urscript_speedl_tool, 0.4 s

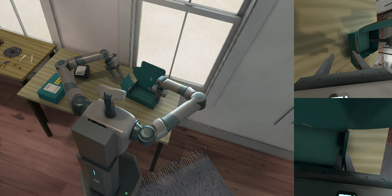R 233 1374 1077, 0 100 0, 89 0 -46, 9. L -102 1303 1247, 51 82 -26, 73 -57 -37, 76. Base. Camera 2178, 8 77 63, 99 -11 0

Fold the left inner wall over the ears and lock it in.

speedl(in_tool([0.000, 0.000, 0.000, 0.00, 0.00, 0.00]), a=5) # right
rq_move(255) # right
speedl(in_tool([0.000, 0.132, 0.077, 0.02, 0.02, 0.00]), a=5) # left
rq_move(87) # left
set_base([0.000, 0.000, 0.000])
